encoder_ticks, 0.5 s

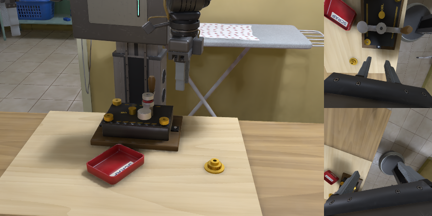R joints 144 21 -127 113 -57 40 -138, 461 -186 1137, 0 1 -100, -70 -71 -1, 110. L joints 130 36 -128 109 -68 26 65, 503 304 1044, 0 0 -100, -100 3 0, 38. Torso joints 711. Base. Camera 1326 458 1390, -87 -22 -45, -25 97 1
3692,2290,600,3338,1398,2507,479,110,3525,2460,588,3284,1273,2343,2787,38,711,0,0,2048

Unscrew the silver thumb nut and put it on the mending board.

3692,2310,613,3353,1379,2501,499,110,3537,2421,590,3284,1288,2361,2066,38,710,0,0,2048
